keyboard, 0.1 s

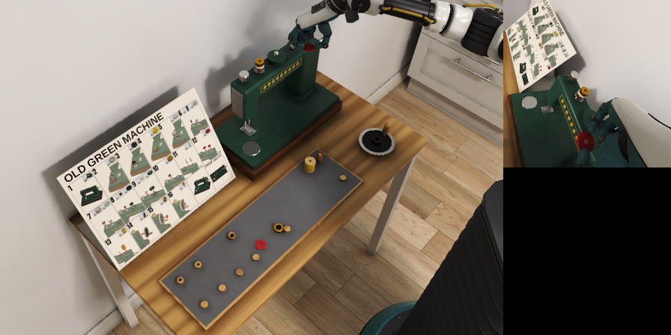R 155 902 1088, -1 100 -2, -100 -1 9, 14, tips 17 26 107, 17 66 108, 6 45 63, -10 42 57, -22 42 52. Base. Camera 1222, 0 80 61, 100 0 0

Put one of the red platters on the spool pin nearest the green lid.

> a7 r5 w17 e4 x14
